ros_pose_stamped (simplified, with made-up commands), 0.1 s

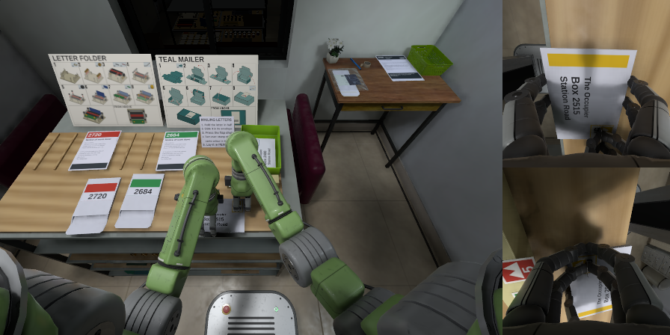R 424 29 40, -22 1 -98, -98 0 22, 0, tips 18 -7 146, 18 6 146, -18 7 146, -18 -5 144. L 392 138 33, 0 6 -100, 100 0 0, 115, tips 19 67 147, 18 -64 147, -18 -63 147, -18 66 147. Base. Head 0 55. Camera 102 0 724, 57 0 -82, 0 -100 0
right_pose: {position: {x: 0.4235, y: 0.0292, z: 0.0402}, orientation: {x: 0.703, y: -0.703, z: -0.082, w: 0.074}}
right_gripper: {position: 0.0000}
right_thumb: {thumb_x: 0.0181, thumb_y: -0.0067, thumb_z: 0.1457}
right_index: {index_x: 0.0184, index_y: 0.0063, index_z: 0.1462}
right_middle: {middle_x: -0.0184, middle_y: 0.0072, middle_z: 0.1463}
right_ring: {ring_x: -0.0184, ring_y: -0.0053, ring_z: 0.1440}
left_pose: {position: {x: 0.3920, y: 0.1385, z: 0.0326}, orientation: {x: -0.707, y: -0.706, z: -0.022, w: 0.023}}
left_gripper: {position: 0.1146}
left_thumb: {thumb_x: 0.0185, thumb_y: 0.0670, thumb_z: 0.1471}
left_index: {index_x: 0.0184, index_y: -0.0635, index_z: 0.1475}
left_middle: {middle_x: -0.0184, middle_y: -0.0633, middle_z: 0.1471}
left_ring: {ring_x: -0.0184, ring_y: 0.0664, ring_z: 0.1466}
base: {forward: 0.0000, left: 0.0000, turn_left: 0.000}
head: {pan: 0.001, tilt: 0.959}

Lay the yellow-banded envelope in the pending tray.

right_pose: {position: {x: 0.4214, y: 0.0292, z: 0.0319}, orientation: {x: 0.702, y: -0.703, z: -0.080, w: 0.080}}
right_gripper: {position: 0.0002}
right_thumb: {thumb_x: 0.0180, thumb_y: -0.0041, thumb_z: 0.1444}
right_index: {index_x: 0.0184, index_y: 0.0104, index_z: 0.1454}
right_middle: {middle_x: -0.0184, middle_y: 0.0084, middle_z: 0.1454}
right_ring: {ring_x: -0.0184, ring_y: -0.0062, ring_z: 0.1447}
left_pose: {position: {x: 0.3929, y: 0.1381, z: 0.0334}, orientation: {x: -0.707, y: -0.707, z: -0.021, w: 0.023}}
left_gripper: {position: 0.0994}
left_thumb: {thumb_x: 0.0183, thumb_y: 0.0522, thumb_z: 0.1502}
left_index: {index_x: 0.0184, index_y: -0.0425, index_z: 0.1502}
left_middle: {middle_x: -0.0184, middle_y: -0.0369, middle_z: 0.1491}
left_ring: {ring_x: -0.0184, ring_y: 0.0411, ring_z: 0.1496}
base: {forward: 0.0001, left: -0.0001, turn_left: 0.000}
